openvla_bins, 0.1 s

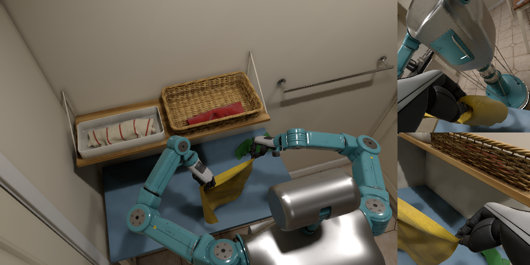R 235 104 1266, -27 74 61, -56 -64 53, 0, tips 10 50 121, 21 47 124, 6 57 129. L 17 212 1190, 3 61 79, -88 -36 31, 0, tips 11 -51 120, 20 -53 124, 4 -57 125. Base. Camera 1386, -3 -61 -79

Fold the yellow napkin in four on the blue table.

127 130 127 128 128 128 0 128 128 128 128 128 128 128 128 128 128 130 128 133 132 126 0 128 128 128 128 128 128 128 128 128 128 128 128
